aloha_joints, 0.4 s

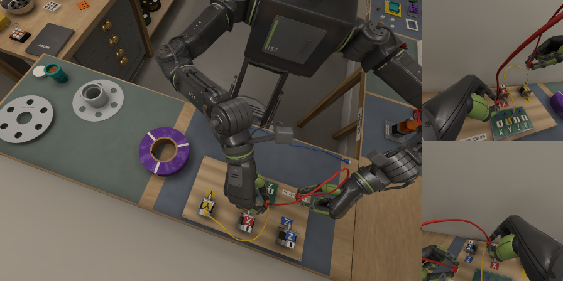R joints 87 20 -64 76 68 -61 75, 633 36 252, 3 69 -72, 100 -7 -2, 1, tips 13 36 124, 15 60 126, 7 45 63, -10 43 56, -22 42 51. L joints 88 58 -83 100 86 -40 64, 573 158 175, 6 -71 -70, -100 -8 0, 3, tips 14 -34 124, 16 -59 126, 7 -45 63, -10 -42 56, -22 -41 51. Torso joints 370. Base. Camera 703 -105 717, -35 -5 -94, -33 94 7
[1.538, 1.013, -1.448, 1.750, 1.494, -0.692, 1.118, 0.03, 0.014, -0.034, 0.124, 0.016, -0.059, 0.126, 0.007, -0.045, 0.063, -0.010, -0.042, 0.056, -0.022, -0.041, 0.051, 1.523, 0.349, -1.120, 1.334, 1.179, -1.066, 1.301, 0.02, 0.013, 0.036, 0.124, 0.015, 0.060, 0.126, 0.007, 0.045, 0.063, -0.010, 0.043, 0.056, -0.022, 0.042, 0.051, 0.370, 0.000, 0.000, 0.000]

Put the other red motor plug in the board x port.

[1.513, 0.948, -1.404, 1.525, 1.645, -0.719, 0.879, 0.00, 0.015, -0.044, 0.121, 0.017, -0.048, 0.123, 0.007, -0.045, 0.063, -0.010, -0.043, 0.056, -0.021, -0.041, 0.051, 1.470, 0.233, -1.104, 1.025, 1.207, -0.939, 1.073, 0.00, 0.017, 0.055, 0.117, 0.019, 0.039, 0.119, 0.007, 0.044, 0.063, -0.011, 0.043, 0.056, -0.021, 0.041, 0.051, 0.370, 0.000, 0.000, 0.000]
